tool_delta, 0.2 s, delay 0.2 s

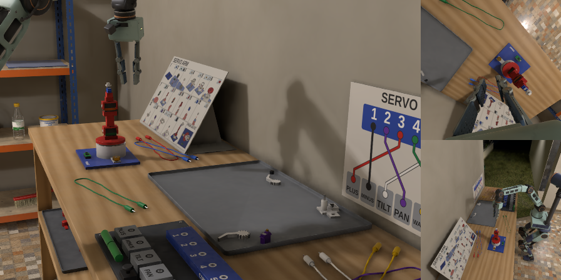R -248 240 1680, 3 99 15, -98 0 18, 29. Base. Camera 540, 0 25 97, 100 -1 0

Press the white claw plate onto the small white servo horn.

R571402513498522467503 B500500500
